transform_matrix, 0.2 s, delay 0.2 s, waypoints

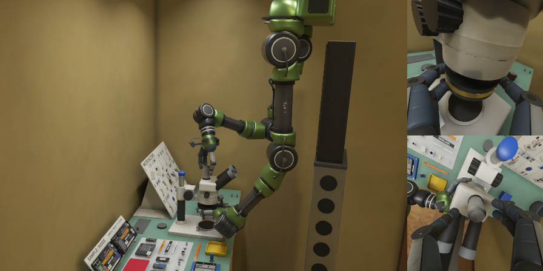R 378 80 1065, 4 -2 -100, 67 -74 5, 59, tips 0 -38 146, 12 37 147, -12 39 147. L 364 77 884, 77 -62 -16, -61 -79 10, 71, tips 0 45 145, 12 -53 146, -12 -32 145. Base. Camera -105 1579 1591, 31 -92 -23, -95 -32 3
right matrix: 0.745 0.666 0.044 0.378 0.667 -0.744 -0.022 0.080 0.018 0.046 -0.999 1.065; gripper: 0.059; thumb: 0.000 -0.038 0.146; index: 0.012 0.037 0.147; middle: -0.012 0.039 0.147
left matrix: 0.189 -0.608 0.771 0.364 -0.018 -0.787 -0.616 0.077 0.982 0.103 -0.159 0.884; gripper: 0.071; thumb: 0.000 0.045 0.145; index: 0.012 -0.053 0.146; middle: -0.012 -0.032 0.145
base: 0.000 0.000 0.000

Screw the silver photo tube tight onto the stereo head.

right matrix: 0.745 0.666 0.044 0.378 0.667 -0.745 -0.022 0.080 0.019 0.046 -0.999 1.065; gripper: 0.050; thumb: 0.000 -0.033 0.146; index: 0.012 0.032 0.147; middle: -0.012 0.034 0.147
left matrix: 0.192 -0.613 0.766 0.363 -0.021 -0.783 -0.621 0.077 0.981 0.103 -0.164 0.884; gripper: 0.056; thumb: 0.000 0.032 0.145; index: 0.012 -0.029 0.145; middle: -0.012 -0.030 0.146
base: 0.001 0.000 0.000
